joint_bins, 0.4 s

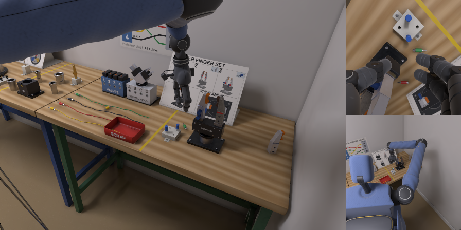R joints 108 27 -116 95 -71 6 89, 851 -146 177, 13 -5 -99, 39 92 1, 40, tips 0 -32 177, 15 30 178, -15 30 178. Torso joints 792. Base. Camera 280 -813 673, 51 67 -54, 81 -58 5

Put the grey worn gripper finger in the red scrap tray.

157 117 108 129 120 130 181 67 128 128 128 128 128 128 128 128 128 128 128 128 128
